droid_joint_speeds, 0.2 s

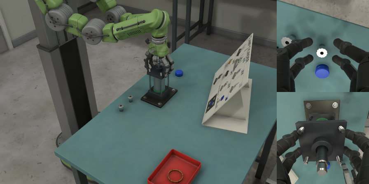R joints -22 24 33 54 123 144 -34, 570 2 157, 0 -1 -100, -100 0 0, 78, tips 19 -49 147, 18 45 147, -18 45 147, -18 -48 146. L joints -1 -15 47 73 131 133 56, 463 194 58, 0 0 -100, -24 97 0, 37, tips 18 26 147, 18 -26 147, -18 -27 147, -18 27 146. Torso joints 825. Base. Camera 1224 -984 935, -49 62 -61, 81 59 -5

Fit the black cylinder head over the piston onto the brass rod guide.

[0.00, 0.01, -0.02, 0.00, 0.01, -0.02, 0.01, 0.47, 0.000, -0.132, 0.015, 0.000, 0.202, 0.055, 0.000, 0.208, 0.055, 0.000, -0.221, 0.055, 0.00, 0.01, 0.00, -0.01, 0.00, 0.00, 0.00, 0.71, 0.000, 0.000, 0.000, 0.000, 0.000, 0.000, 0.000, 0.000, 0.000, 0.000, 0.000, 0.000, 0.000, 0.000, 0.000, 0.00]
